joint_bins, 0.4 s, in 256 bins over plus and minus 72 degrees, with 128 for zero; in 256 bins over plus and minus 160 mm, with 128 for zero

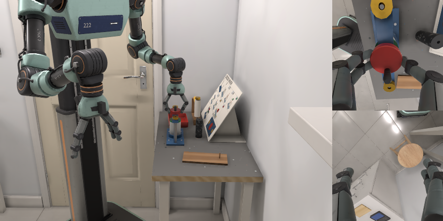R joints 18 20 96 21 -114 -88, 491 -349 293, 0 0 -100, 0 100 0, 126, tips 0 -75 146, 12 74 147, -12 74 147. L joints -30 26 118 22 -86 -137, 260 321 154, 0 0 -100, 86 51 0, 45, tips 0 30 144, 12 -33 145, -12 -31 145. Torso joints 933. Base. Camera 1135 -818 672, -60 73 -34, 77 64 0

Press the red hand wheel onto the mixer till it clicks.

127 129 129 129 128 128 255 128 128 128 128 128 128 128 128 128 127 130 132 129 126 131 62 128 128 128 128 128 128 128 128 128 128 128 128 128
